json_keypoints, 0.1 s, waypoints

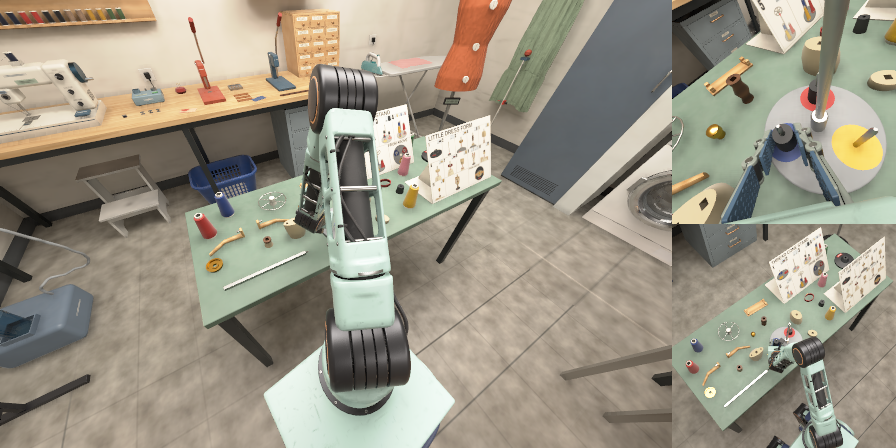R 506 -273 44, 46 -54 -71, -77 -64 -1, 34. Base. Camera -17 87 705, 53 -41 -74, -61 -79 0
{"arm": {"points": [451.4, -208.9, 129.0, 526.8, -256.1, 44.0, 485.3, -290.9, 43.7]}, "base": [0.0, 0.0, 0.000]}

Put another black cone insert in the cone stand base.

{"arm": {"points": [451.1, -208.6, 129.7, 531.2, -251.9, 44.8, 480.7, -295.0, 45.1]}, "base": [0.2, -0.2, 0.001]}
